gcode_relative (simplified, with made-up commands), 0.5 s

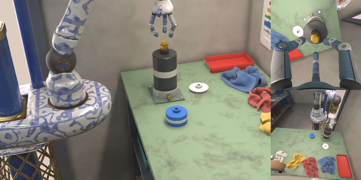R 499 187 308, 1 0 -100, -58 81 0, 50, tips 0 -39 147, 26 15 147, -26 15 147. Base. Camera 115 -1351 926, 14 86 -49, 98 -19 -7

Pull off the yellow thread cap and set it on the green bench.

G91 G1 X0.0 Y0.0 Z0.0 A0.0 B0.0 C0.0 S39.4
M100 (thumb) 0.0 8.2 0.3
M100 (index) -2.9 -0.9 0.3
M100 (middle) 2.9 -0.9 0.3
